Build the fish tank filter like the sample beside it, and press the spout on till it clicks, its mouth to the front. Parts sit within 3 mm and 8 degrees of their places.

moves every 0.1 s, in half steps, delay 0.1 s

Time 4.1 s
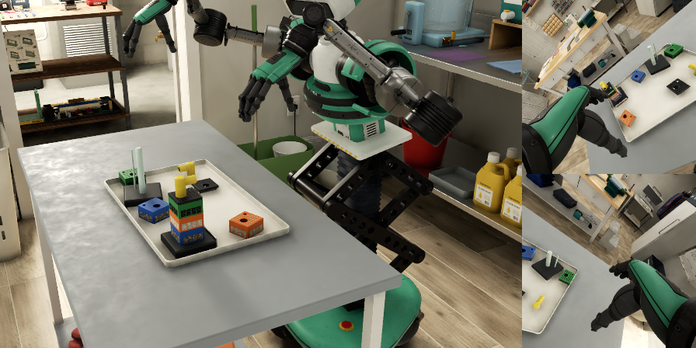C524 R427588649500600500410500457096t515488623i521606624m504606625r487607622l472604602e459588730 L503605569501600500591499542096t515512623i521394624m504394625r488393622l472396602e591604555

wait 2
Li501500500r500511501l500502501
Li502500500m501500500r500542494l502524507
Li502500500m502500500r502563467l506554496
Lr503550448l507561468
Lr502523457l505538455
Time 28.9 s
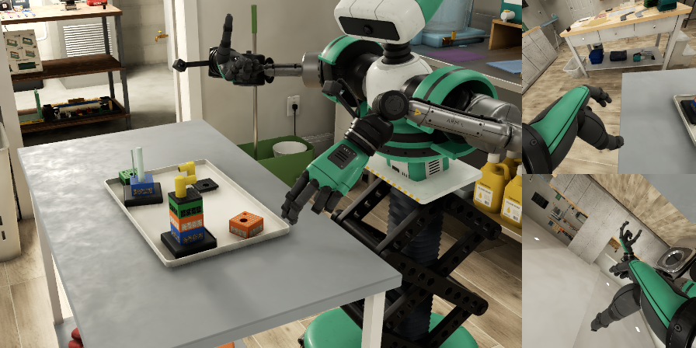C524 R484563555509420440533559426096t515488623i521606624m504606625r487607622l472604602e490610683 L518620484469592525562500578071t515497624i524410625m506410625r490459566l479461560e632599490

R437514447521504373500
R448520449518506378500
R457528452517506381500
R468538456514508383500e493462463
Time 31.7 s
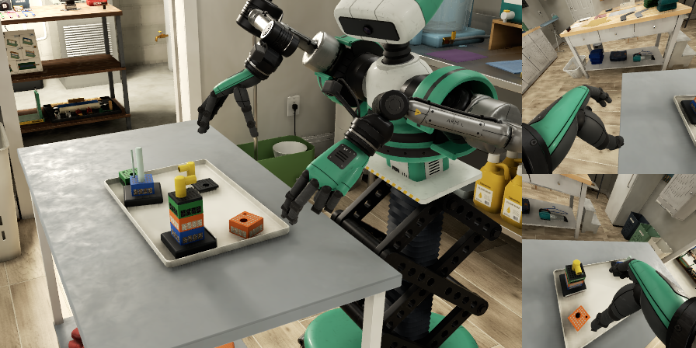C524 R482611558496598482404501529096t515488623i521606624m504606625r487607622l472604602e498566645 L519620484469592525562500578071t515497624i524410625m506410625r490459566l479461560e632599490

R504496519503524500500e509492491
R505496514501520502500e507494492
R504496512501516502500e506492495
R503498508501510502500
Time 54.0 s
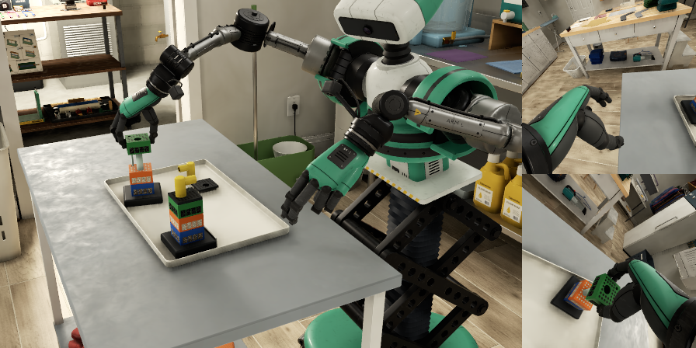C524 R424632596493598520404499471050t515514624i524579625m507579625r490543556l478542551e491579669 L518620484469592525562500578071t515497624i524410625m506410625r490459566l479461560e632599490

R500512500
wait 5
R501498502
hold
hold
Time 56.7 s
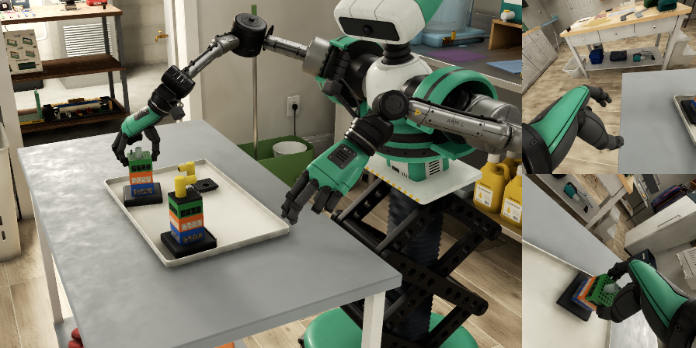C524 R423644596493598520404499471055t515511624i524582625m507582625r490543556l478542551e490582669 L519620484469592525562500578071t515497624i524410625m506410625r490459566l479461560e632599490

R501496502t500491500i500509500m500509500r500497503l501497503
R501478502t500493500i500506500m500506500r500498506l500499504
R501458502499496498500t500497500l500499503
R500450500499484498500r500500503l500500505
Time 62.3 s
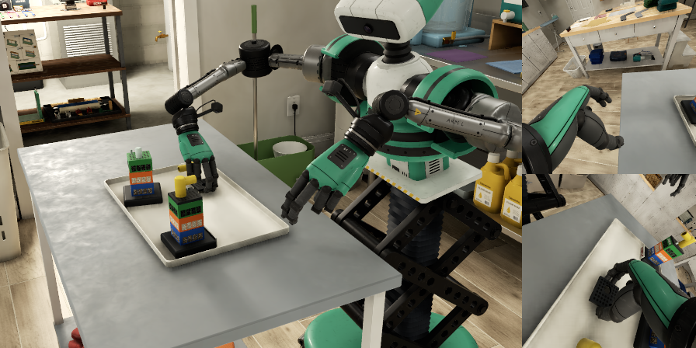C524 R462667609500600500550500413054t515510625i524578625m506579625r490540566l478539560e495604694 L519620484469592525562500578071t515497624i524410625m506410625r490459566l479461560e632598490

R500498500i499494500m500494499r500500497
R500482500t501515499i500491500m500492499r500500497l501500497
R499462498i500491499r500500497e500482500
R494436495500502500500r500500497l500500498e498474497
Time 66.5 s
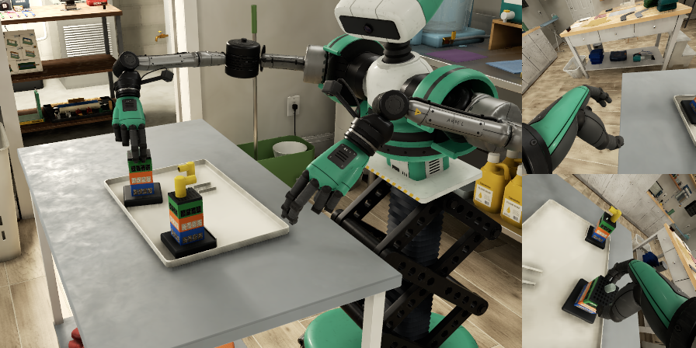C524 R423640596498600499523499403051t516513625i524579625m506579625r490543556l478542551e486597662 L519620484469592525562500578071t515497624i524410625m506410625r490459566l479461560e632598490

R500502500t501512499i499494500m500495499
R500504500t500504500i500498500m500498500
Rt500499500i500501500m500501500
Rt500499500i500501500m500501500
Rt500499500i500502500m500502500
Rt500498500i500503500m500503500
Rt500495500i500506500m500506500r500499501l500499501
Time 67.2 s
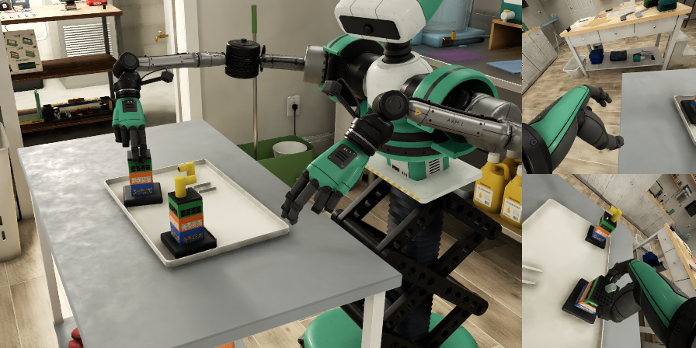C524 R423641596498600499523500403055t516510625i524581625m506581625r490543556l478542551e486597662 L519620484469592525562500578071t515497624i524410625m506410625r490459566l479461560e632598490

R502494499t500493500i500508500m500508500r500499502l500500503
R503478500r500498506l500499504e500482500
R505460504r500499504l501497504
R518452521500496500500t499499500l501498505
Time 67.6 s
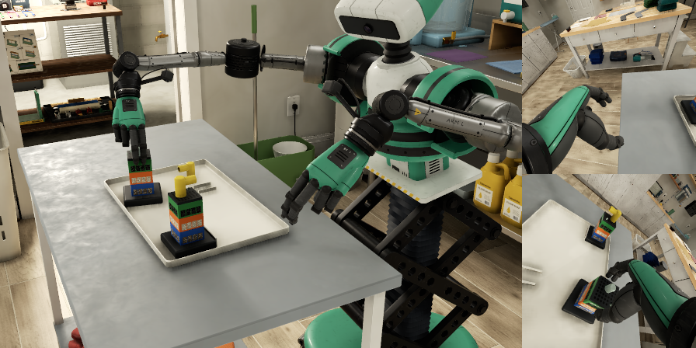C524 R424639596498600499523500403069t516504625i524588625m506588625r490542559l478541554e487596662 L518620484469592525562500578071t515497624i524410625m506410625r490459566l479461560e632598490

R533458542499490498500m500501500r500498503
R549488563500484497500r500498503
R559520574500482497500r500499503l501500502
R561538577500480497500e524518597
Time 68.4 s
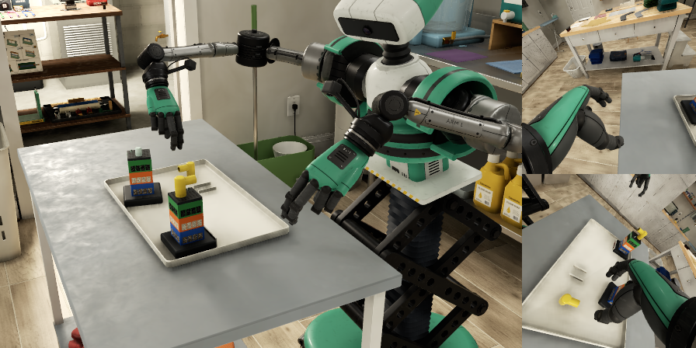C524 R443640619499600499542500409072t515503625i524589625m506590625r490540565l479539560e494596692 L518620484469592525562500578071t515497624i524410625m506410625r490459566l479461560e632599490

R536558546502488499500r500500501e520520537
R517548523
R506534508
R501516502
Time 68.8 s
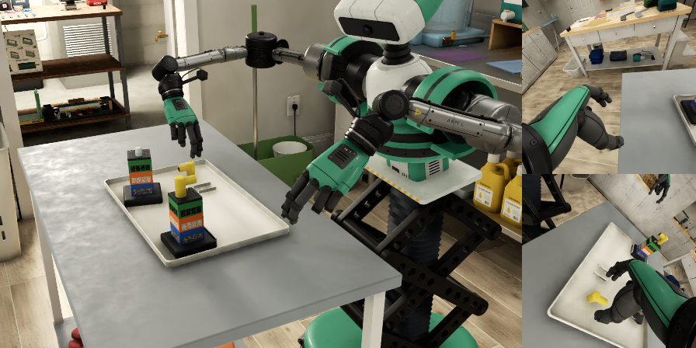C524 R450650628500600500549500413072t515503625i524589625m506590625r490540566l479539560e499600701 L519620484469592525562500578071t515497624i524410625m506410625r490459566l479461560e632599490

R500506500
hold
hold
R500500500
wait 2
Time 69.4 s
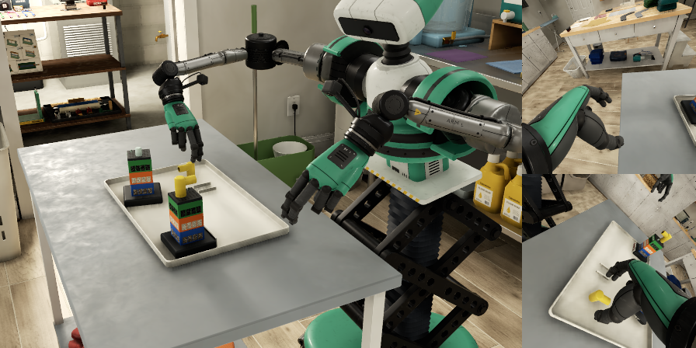C524 R451653628500600500549500413072t515503625i524589625m506590625r490540566l479539560e499601701 L518620484469592525562500578071t515497624i524410625m506410625r490459566l479461560e632599490

R500514500t500504500i500494500m500494500
R502528499t500510500i500489500m500489500
R502538499t500511500i500488500m500488500
R500538500t500510500i500488500m500488500
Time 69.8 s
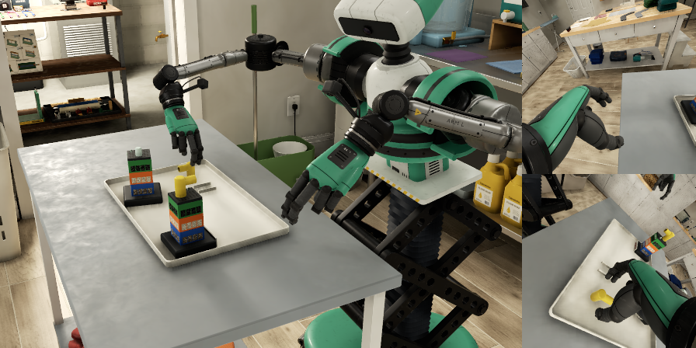C524 R451657628500600500549500413054t515511625i524579625m506580625r490540566l479539560e499602701 L519620484469592525562500578071t515497624i524410625m506410625r490459566l479461560e632599490

R500532500t500510500i500495500m500495500
R501524502i500496500m500495500
Rt500505499i499496499m500496499r500500499l500500499
R500504500t500501500i500498500m500498500r499500500l500500499
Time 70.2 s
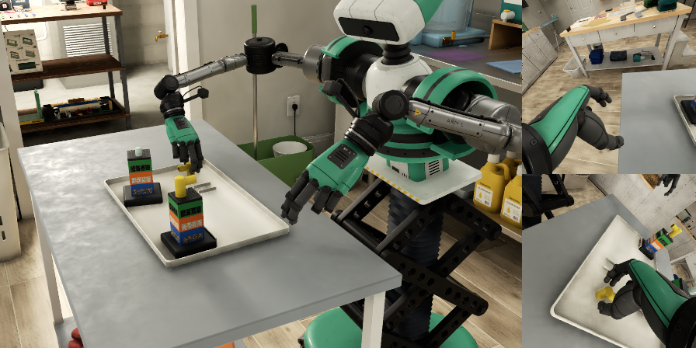C524 R451663628500600500549500413038t515520625i524573625m506573625r490540566l479539560e499604700 L518620484469592525562500578071t515497624i524410625m506410625r490459566l479461560e632599490

Rt500505499i500497500m500497499
Rt501515497i499494499m500494498r500501498l500500498
Rt500502500i500498500m500498500r501500500l500500501
Rt500501501i500496500m500497501r500500501l500500501
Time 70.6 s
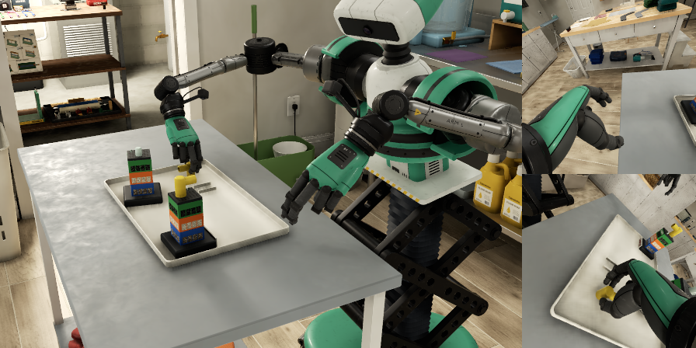C524 R451663628500600500549500413023t515530623i523567625m506568624r490540565l479539558e499604700 L519620484469592525562500578071t515497624i524410625m506410625r490459566l479461560e632599490

Rt500494502m500498502
Ri500496500m500496500
Rt500498500i500496500m500495500
Ri500496501m500495500
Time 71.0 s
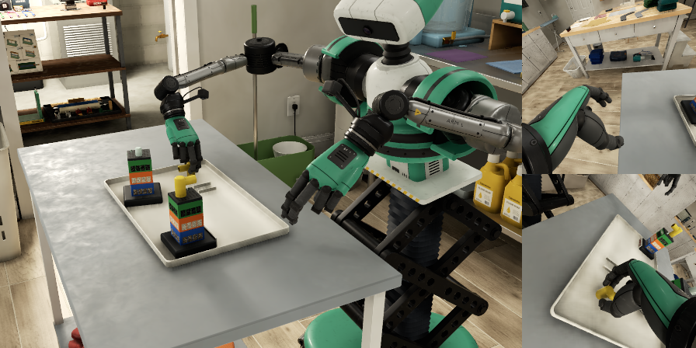C524 R451663628500600500549500413025t515525625i523564625m506565625r490540566l478539560e499604700 L519620484469592525562500578071t515497624i524410625m506410625r490459566l479461560e632599490

Ri500496500m500495500
Ri500495500m500495500
Ri500494500m500495500
Rt500502500i500499500m500499500
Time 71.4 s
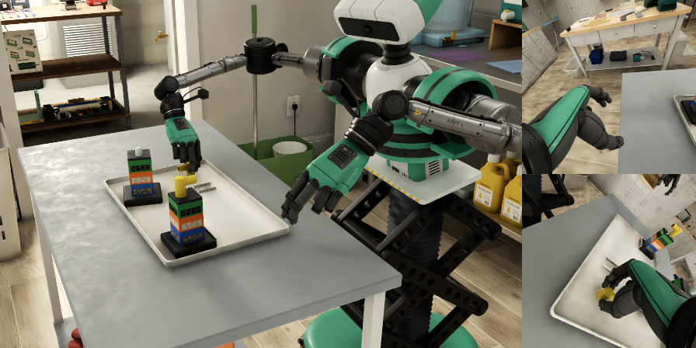C524 R451663628500600500549500413020t515524624i524559626m506559626r490540566l478539560e499604700 L519620484469592525562500578071t515497624i524410625m506410625r490459566l479461560e632599490

Rt500507499i499498499m500498499r500500499l501500499
R500500503t501513497i499496497m499495497r500500497l501500497
Rt501518495i499492497m499492496
Rt501516496r500500497l501500497
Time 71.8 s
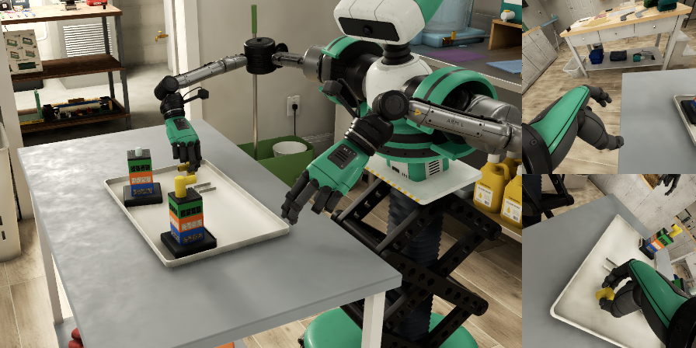C524 R451663628500600500549500413016t515527624i524559625m506559625r490540564l479539558e499604700 L518620484469592525562500578071t515497624i524410625m506410625r490459566l479461560e632599490

R500496500t501516496i498490497m500491496r500500497l501500498
R500478500l501500498
R500460500500502500500r500500497l500500498
R500454500500514500500l500500498
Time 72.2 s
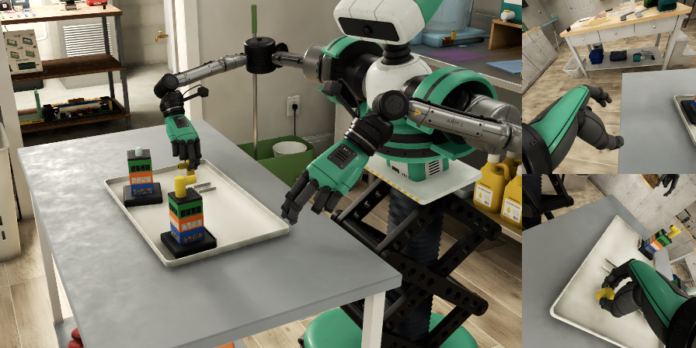C524 R451660628500600500549500413015t515528624i524558625m506558625r490540561l479539555e499603701 L518620484469592525562500578071t515497624i524410625m506410625r490459566l479461560e632599490

R501460502500528500500t501517495r500501497l500500498e515484521
R501468502500536500500e524484530
R502470499500538500500r500501498l500501498
R499474496499538498500
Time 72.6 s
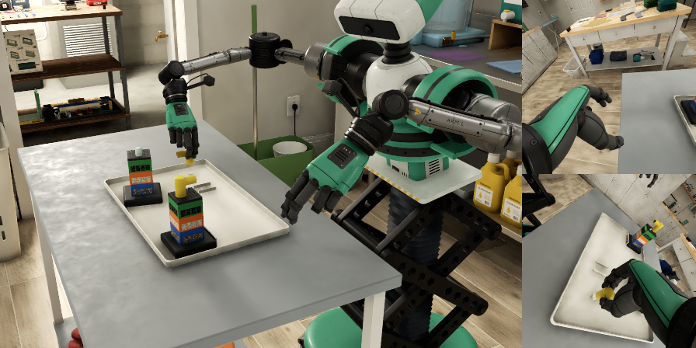C524 R451652628500600500527500404015t515528624i523558625m506558625r490541558l479540552e503600706 L519620484469592525562500578071t515497624i524410625m506410625r490459566l479461560e632598490

R492474493500540500500
R487472485500540500500r500501499l500501499
R481470477500540500500
R477470472500538500500
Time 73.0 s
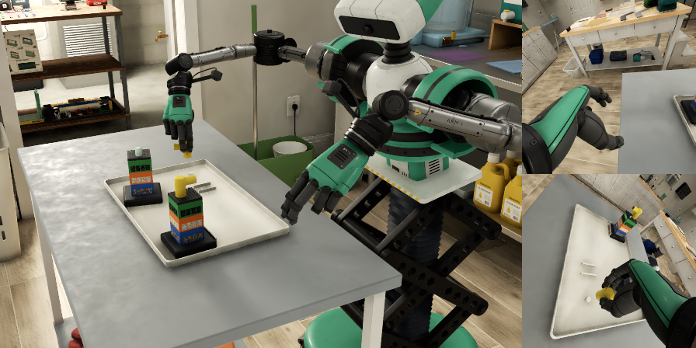C524 R449647626501600500503500400015t515528624i523558625m506558625r490541557l478541551e505600708 L518620484469592525562500578071t515497624i524410625m506410625r490459566l479461560e632598490

R474470472498538501500i499492497r499502499l500501500
R474470472498540501500
R474470472500540500500
R474468472500540500500e487478482
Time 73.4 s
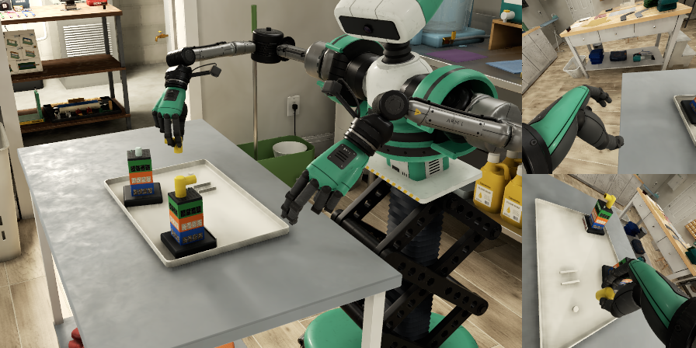C524 R443641620500600499474499403015t515528624i524558625m506558625r490543556l478542551e504598707 L518620484469592525562500578071t515497624i524410625m506410625r490459566l479461560e632598490

R474470472501540502500
R474470472501540502500
R474470472500538500500
R474470472500538500500
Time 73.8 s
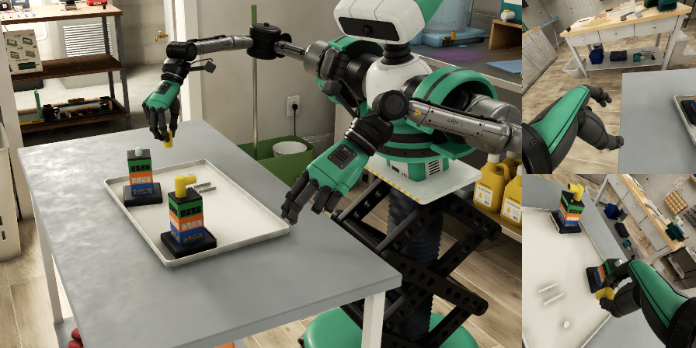C524 R438635614500600500448500414015t515528624i524558625m506558625r489543556l478542551e501593703 L519620484469592525562500578071t515497624i524410625m506410625r490459566l479461560e632599490

R474470472500540500500
R474470472500540500500
R474470472500540500500e486472463
R476470470501540502500e485466456
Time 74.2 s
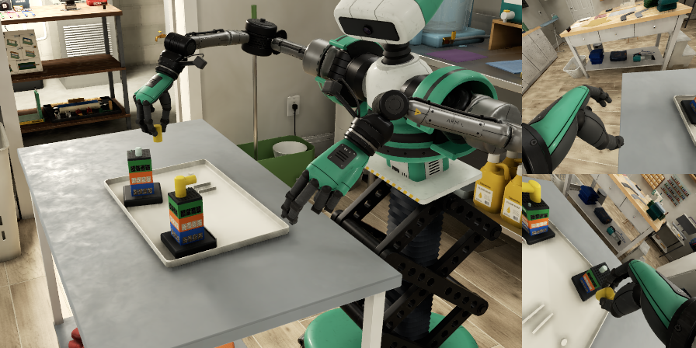C524 R432629609501600500427500432015t515528624i524558625m506558625r489543556l478542551e498589696 L519620484469592525562500578071t515497624i524410625m506410625r490459566l479461560e632599490

R474468472500540503500
R474472472500540500500
R474472472500538500500
R482486479501536502500
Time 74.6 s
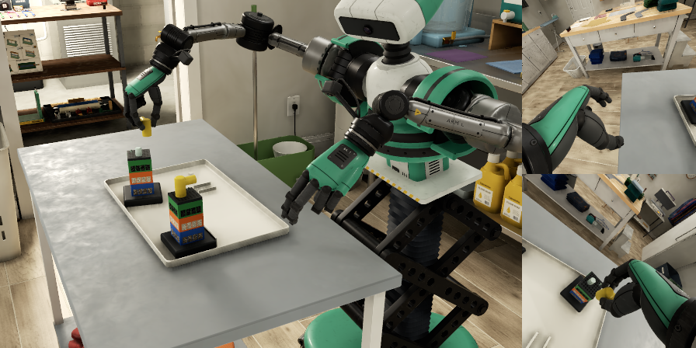C524 R426622602501600500409500459015t515528624i524558625m506558625r489543556l478542551e494582684 L518620484469592525562500578071t515497624i524410625m506410625r490459566l479461560e632599490

R488502487501532502500
R494510495500524500500
R499512498500514500500
R501508502500506500500
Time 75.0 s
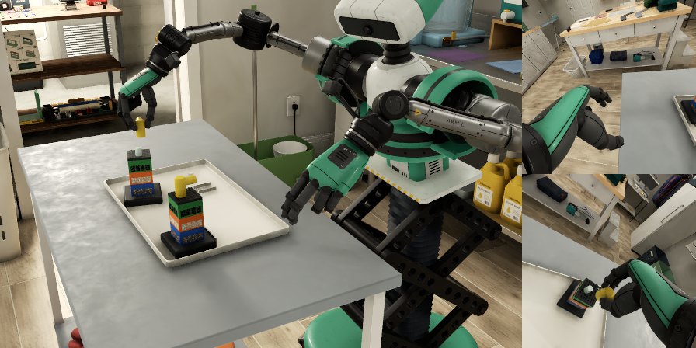C524 R424623600500600500403500475015t515528624i524558625m506558625r489543556l478542551e493581680 L518620484469592525562500578071t515497624i524410625m506410625r490459566l479461560e632599490

R503504500500502500500
hold
hold
hold
R497502482502500499500
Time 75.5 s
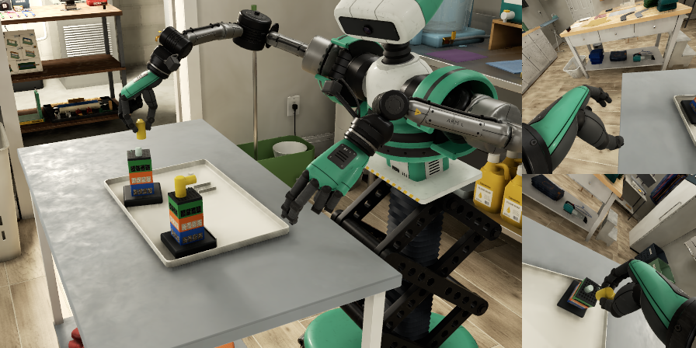C524 R425624600500600500403500476015t515528624i524558625m506558625r489543556l478542551e493581680 L519620484469592525562500578071t515497624i524410625m506410625r490459566l479461560e632599490

R494506468502502499500
R495510466502502499500e493494463
R497510475e497494475
R499510488500500500500
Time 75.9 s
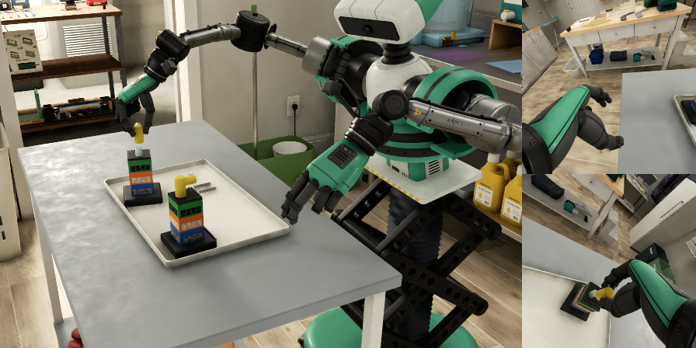C524 R424625595501600501403502477015t515528624i524558625m506558625r489543556l478542551e492580674 L519620484469592525562500578071t515497624i524410625m506410625r490459566l479461560e632599490

R499512496
R498518501
R500520500
R501520502
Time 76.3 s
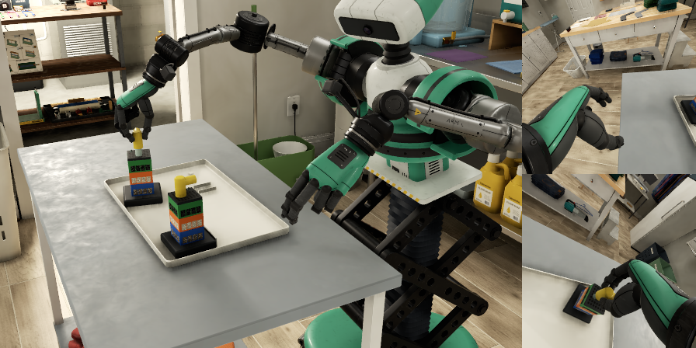C524 R423629593501600501403502477015t515528624i524558625m506558625r489543556l478542551e491581673 L519620484469592525562500578071t515497624i524410625m506410625r490459566l479461560e632599490

R501516502
R500510500
R500504500t502517495m499492497
hold
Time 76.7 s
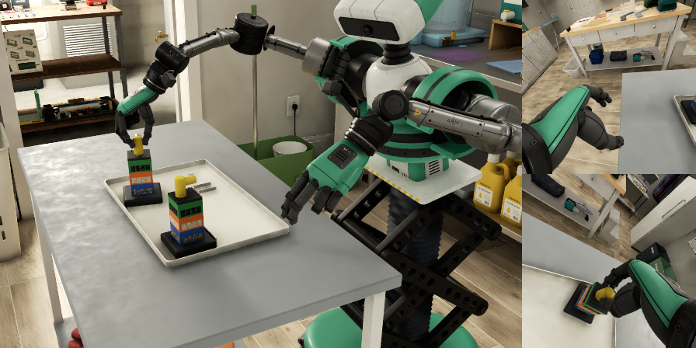C524 R423632593501600501403502477015t515528624i524558625m506558625r489543556l478542551e491582673 L518620484469592525562500578071t515497624i524410625m506410625r490459566l479461560e632599490

hold
R500500500t501509498i499496498m500496498
Rt500499500i500499500m501500500
Ri500501500m500501500
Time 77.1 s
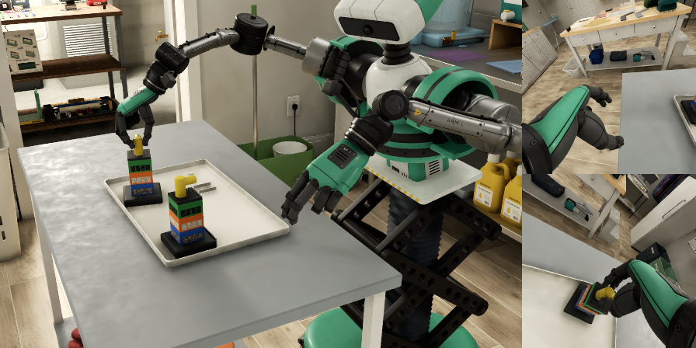C524 R423632593501600501403502477015t515528624i524558625m506558625r489543556l478542551e491582673 L519620484469592525562500578071t515497624i524410625m506410625r490459566l479461560e632599490

R502500499t500498500i500501500m500502500
Ri500502500m500502500
Rt500498500i500503500m500503500
Rt500493500i500511500m500511500r500498504l501498502
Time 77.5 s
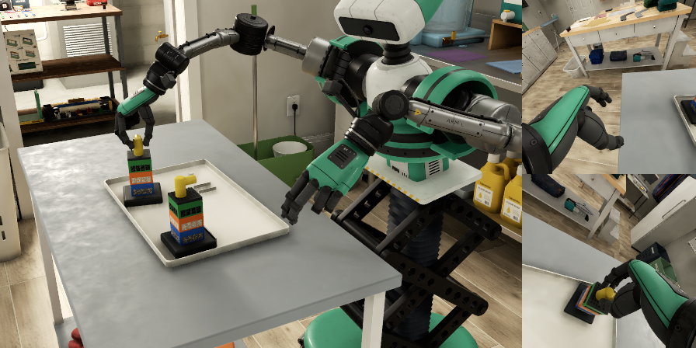C524 R423632593501600501403502477020t515525624i524560625m506560626r489543556l478542551e491582673 L519620484469592525562500578071t515497624i524410625m506410625r490459566l479461560e632599490

R501496502t500491500i500513500m500513500r500499503l500499503
R501482502t500495500r500498507l501498505
R501468502t500499500i499505500
R505458504503500500500r500500504
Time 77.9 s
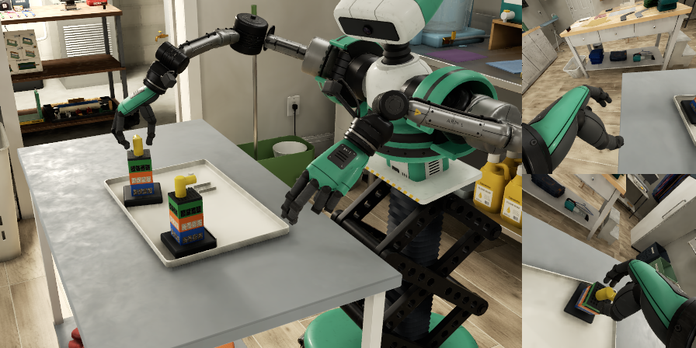C524 R423630593501600501403501477040t515518624i524573625m506574626r490541561l478540555e491581673 L518620484469592525562500578071t515497624i524410625m506410625r490459566l479461560e632599490

R514458505508500501500t500501500r500500502l500500502
R524472510514500505500r500500502
R531490515518500507500l500500502e510478507
R525500514514500505500r500500502
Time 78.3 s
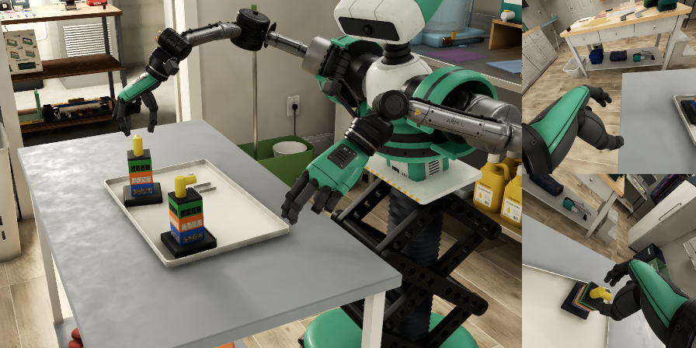C524 R427623595499600508403501477040t515519624i523574625m506574626r490541565l478540558e492578674 L519620484469592525562500578071t515497624i524410625m506410625r490459566l479461560e632599490

R516498508510500503500
R508500504l501500501
hold
R501500502
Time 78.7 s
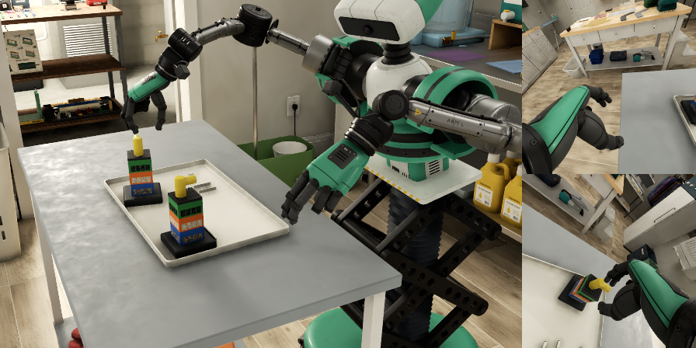C524 R430623597497599513403500477040t515519624i523574625m506574626r490541566l478539559e493576674 L519620484469592525562500578071t515497624i524410625m506410625r490459566l479461560e632599490

hold
hold
R500508500500498500500
R500518500
R501524502
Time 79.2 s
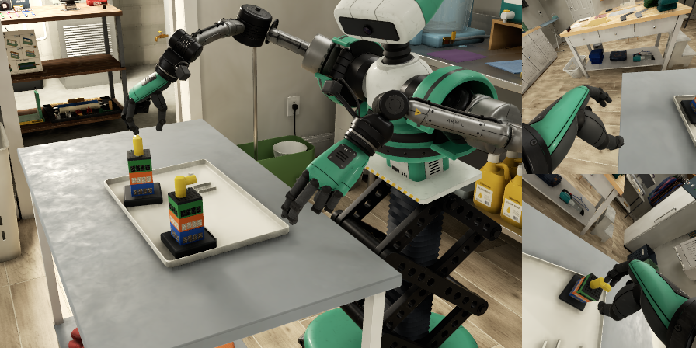C524 R430624597497599514403500477040t515519624i523574625m506574626r490541566l479539559e493577674 L519620484469592525562500578071t515497624i524410625m506410625r490459566l479461560e632599490

R500522500
R500526500
R500532503
R500538503i501502501
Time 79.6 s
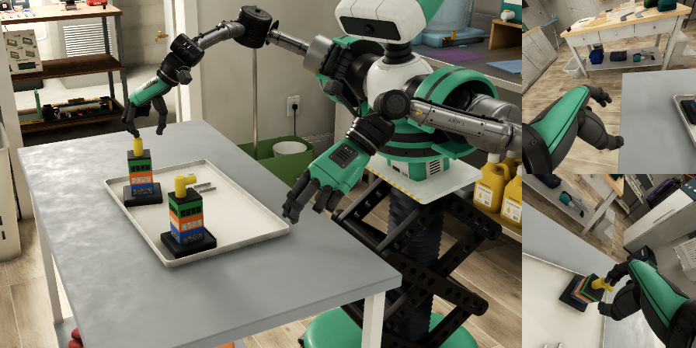C524 R430626597495599512403498477040t515519624i523573625m506574626r490541566l479539559e493578675 L519620484468592525562500578071t515497624i524410625m506410625r490459566l479461560e632599490

R498544504
R498544504i502502501
hold
Ri502503502
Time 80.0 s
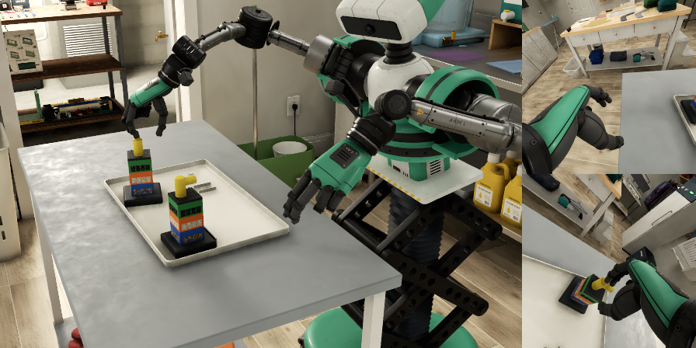C524 R430627597493599511403496477040t515519624i523573624m506574626r490541566l479539559e492579675 L519620484468592525562500578071t515497624i524410625m506410625r490459566l479461560e632599490

Ri502503502
hold
Ri503504503
R500538503
R500524503i503505503
R497508500506498491500
R484496492507494492500i502505501e499490478
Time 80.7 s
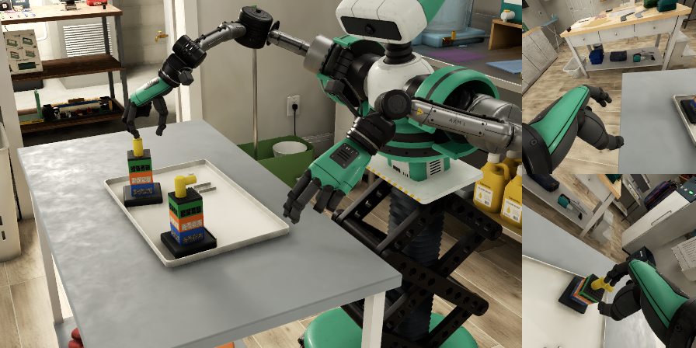C524 R430626597493599511403496477040t515519624i524573626m506574626r490541566l479539559e493579676 L519620484468592525562500578071t515497624i524410625m506410625r490459566l479461560e632599490

R473492483505492494500
R471506481503494498500i500504500
R479526485502494499500i498498499
R490536493
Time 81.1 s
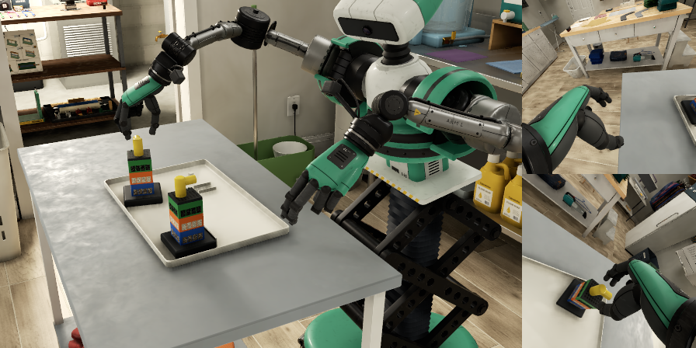C524 R425626594496599514404500473042t515519624i526578627m506574626r490541566l479539559e492578671 L518620484469592525562500578071t515497624i524410625m506410625r490459566l479461560e632599490

R496530501i499497499
R498518501
hold
hold
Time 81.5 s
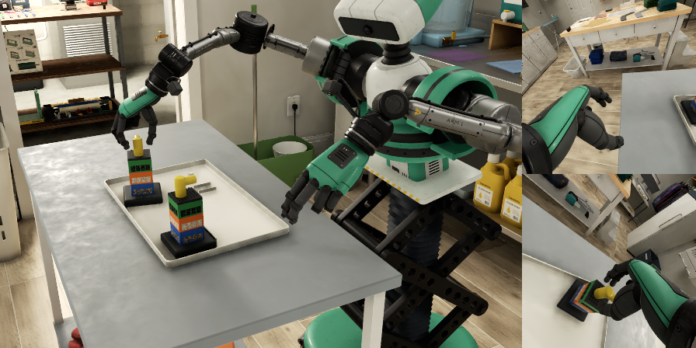C524 R424632594496599514404500471040t515519624i524574626m506574626r490541566l479539559e491581670 L518620484469592525562500578071t515497624i524410625m506410625r490459566l479461560e632599490

R503500500
hold
Rt500503500i500496500m500496500
Rt500505500i500494500m500494500
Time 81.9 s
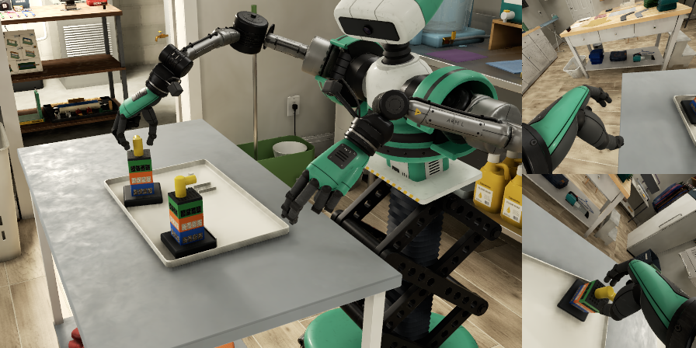C524 R424632594496599514404500471039t515520624i524573626m506573626r490541566l479539559e491581670 L519620484469592525562500578071t515497624i524410625m506410625r490459566l479461560e632599490

Ri500494500m500494500
Rt500504500i500494500m500494500
Rt500504500i500494500m500494500
Rt500504500i500494500m500494500
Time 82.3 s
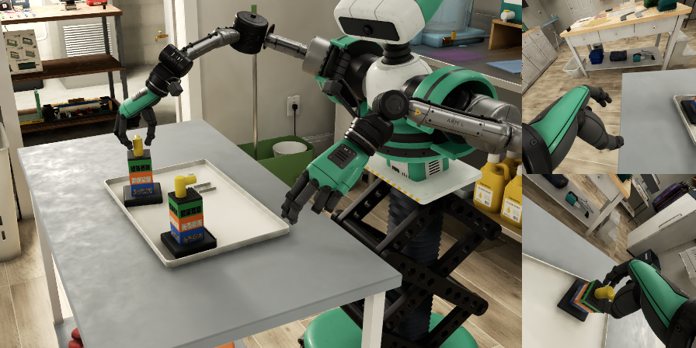C524 R424632594496599514404500471027t515524624i524566626m506566626r490541566l479539559e491581670 L519620484469592525562500578071t515497624i524410625m506410625r490459566l479461560e632599490

Rt500504500i500494500m500494500
Rt500504500i500494500m500494500
Rt500505500i500499499m500499499
Rt500501500i499497499m500497499
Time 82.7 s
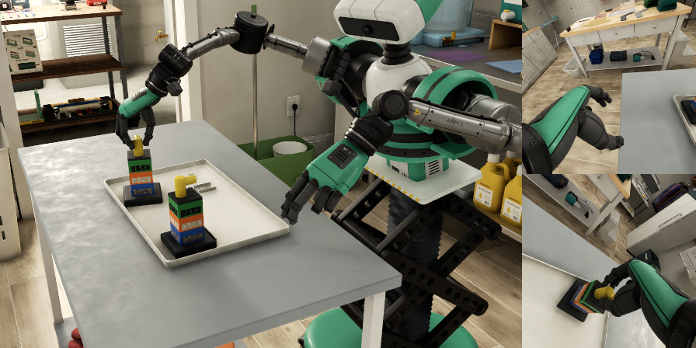C524 R424632594496599514404500471018t515528625i524561626m506561627r490541566l479539559e491581670 L518620484469592525562500578071t515497624i524410625m506410625r490459566l479461560e632599490

Rt500504499i499495499m500496498r500500498l500500499
Rr500500497l500500498
Rl500500497
R501492502r500500497
R501486502r500500497l501501498
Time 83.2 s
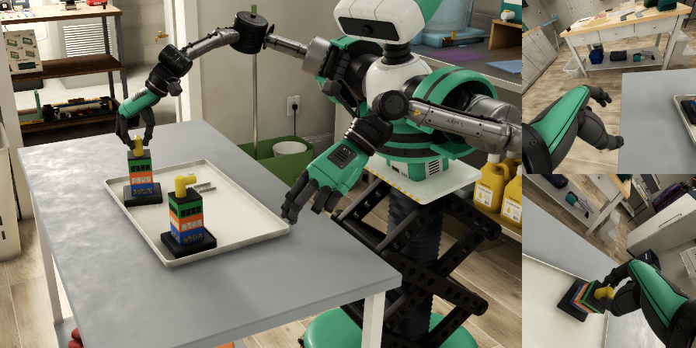C524 R424632594496599514404500471017t515529625i524561626m506561626r490541564l478540557e491581670 L518620484469592525562500578071t515497624i524410625m506410625r490459566l479461560e632599490

R500486500
hold
R503494500
hold
hold
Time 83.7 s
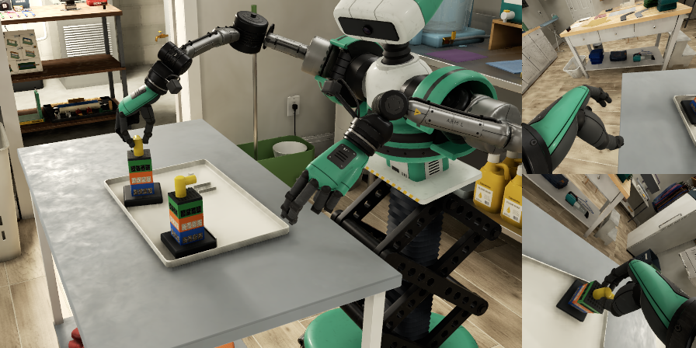C524 R424630594496599514404500471017t515528625i524561626m506560626r490541561l479540555e491580670 L518620484469592525562500578071t515497624i524410625m506410625r490459566l479461560e632599490

hold
Rt500502499i500498499m500499499
R503498500t501500500i500500501m500499500
Rt500499500i500501500m500501500
Rt500498500i500501500m500502500
Rt500497500i500502499m500502499
R500500500t500497500i499503499m500503499
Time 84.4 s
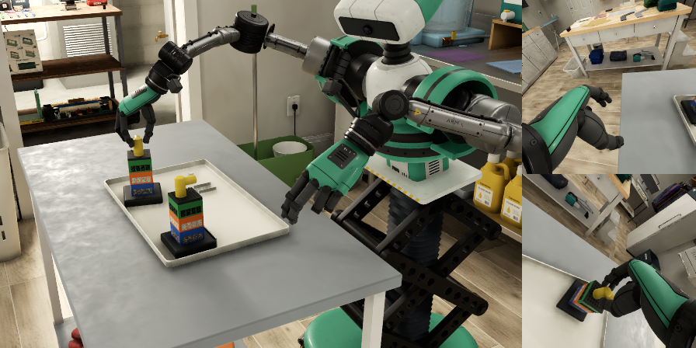C524 R424630594496599514404500471021t515527624i525562627m506563626r490541561l479540555e491580670 L519620484469592525562500578071t515497624i524410625m506410625r490459566l479461560e632599490

Rt500493500i499511499m500509500r500500502l500500501
R500496500t500488500i499514499m500513500l500499502
R501482502t500485500i500516500m500516500r500499503l500499503
R506464501t500483500i500516500m500517500r500500502
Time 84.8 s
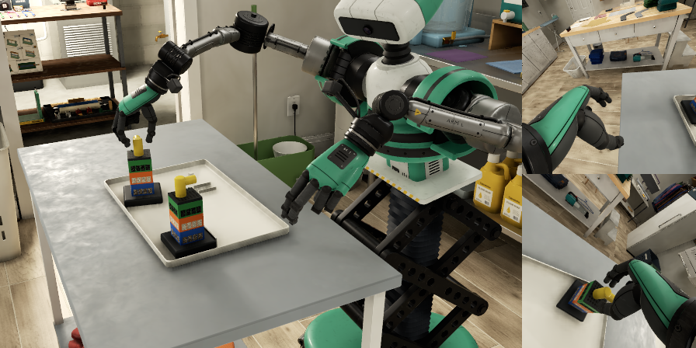C524 R424629594496599514404500471047t515515625i524577626m506576626r490540564l479540557e491580670 L518620484469592525562500578071t515497624i524410625m506410625r490459566l479461560e632599490

R527450503i500512500m500513500r500500502l500500502e511476512
R550444508t500494500e517468523
R567440510t500499500r500500501
R573442511
